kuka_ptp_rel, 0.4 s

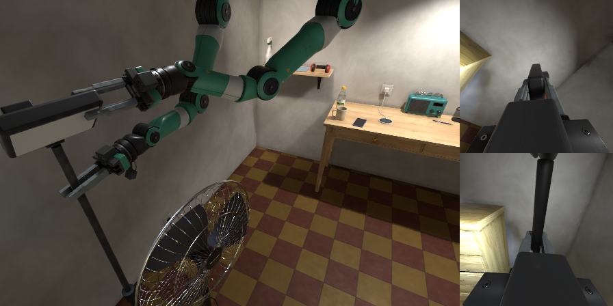R joints 8 25 67 -1 -10 1, 629 -293 1305, 98 -15 -13, -15 -99 0, 19. L joints -43 49 62 -60 -33 104, 588 -189 1511, 97 -25 4, -19 -61 77, 30. Torso joints 627. Base. Camera 873 203 1659, -78 -33 -54, -36 93 -4

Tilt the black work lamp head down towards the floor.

R: PTP_REL {A1 0.00, A2 0.01, A3 -0.02, A4 -0.06, A5 0.01, A6 0.06}
R: GRIP(0.2)
L: GRIP(49.9)
